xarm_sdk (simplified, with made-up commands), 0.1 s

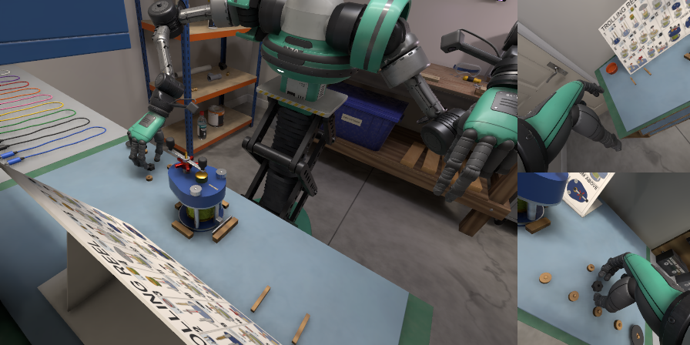R 478 -215 47, 3 -1 -100, 100 8 3, 34, tips 15 23 124, 24 71 125, 7 71 125, -10 40 66, -22 39 59. L 389 448 307, 0 0 -100, -100 0 0, 96, tips 15 12 123, 23 -106 124, 6 -106 125, -10 -40 70, -21 -38 66. Base. Camera 857 358 525, -70 -38 -60, -56 82 12
right.set_servo_cartesian([478.4, -215.4, 47.3, 178.1, 0.6, 94.3])
right.set_gripper_position(297)
right.move_thumb(14.8, 22.7, 123.8)
right.move_index(24.2, 71.2, 125.0)
right.move_middle(6.8, 71.4, 125.4)
right.move_ring(-10.3, 40.4, 65.9)
right.move_little(-21.8, 39.3, 59.2)
left.set_servo_cartesian([389.0, 447.6, 306.7, 180.0, -0.1, -90.1])
left.set_gripper_position(850)
left.move_thumb(15.1, 12.2, 123.0)
left.move_index(23.2, -105.5, 124.3)
left.move_middle(6.1, -106.2, 125.3)
left.move_ring(-9.9, -40.0, 70.1)
left.move_little(-21.3, -37.8, 66.5)
base.move(0.0, 0.0, 0.0)

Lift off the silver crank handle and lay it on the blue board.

right.set_gripper_position(295)
right.move_thumb(15.0, 23.4, 123.8)
right.move_index(24.1, 70.4, 125.0)
right.move_middle(6.7, 71.3, 125.4)
right.move_ring(-10.3, 40.4, 65.2)
right.move_little(-21.5, 39.3, 59.2)
left.set_servo_cartesian([389.3, 446.6, 306.6, 180.0, -0.1, -90.3])
left.move_thumb(15.0, 12.0, 123.1)
left.move_index(23.3, -102.6, 124.8)
left.move_middle(6.2, -104.7, 125.3)
left.move_ring(-10.0, -40.0, 67.6)
left.move_little(-21.2, -38.4, 61.1)
base.move(0.0, 0.1, 0.0)
